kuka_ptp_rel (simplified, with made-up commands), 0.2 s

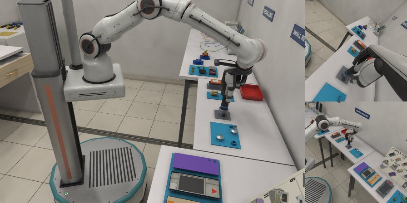R joints 37 50 63 7 95 -146, 647 -282 116, 2 -2 -100, 35 94 -1, 45, tips 21 33 177, 34 99 178, 9 100 178, -14 57 94, -30 55 85. Torso joints 517. Camera 97 -1083 621, 20 83 -52, 98 -21 3

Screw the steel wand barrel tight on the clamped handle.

PTP_REL {A1 -0.83, A2 3.93, A3 -6.86, A4 -6.47, A5 8.85, A6 -8.40}
GRIP(44.5)
